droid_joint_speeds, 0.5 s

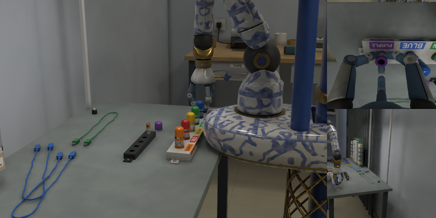R joints -3 22 -48 141 35 28 -134, 277 -192 49, -1 -2 -100, 50 87 -2, 26, tips 0 -21 146, 18 10 145, -19 11 145. Torso joints 508. Base. Camera -12 1344 489, 27 -92 -28, -96 -27 -2

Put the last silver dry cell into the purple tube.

[-0.21, -0.13, -0.21, -0.01, -0.23, 0.11, 0.21, 0.72, 0.000, -0.013, 0.002, 0.013, 0.007, 0.002, -0.012, 0.007, 0.002, 0.000, 0.000, 0.000, 0.000]
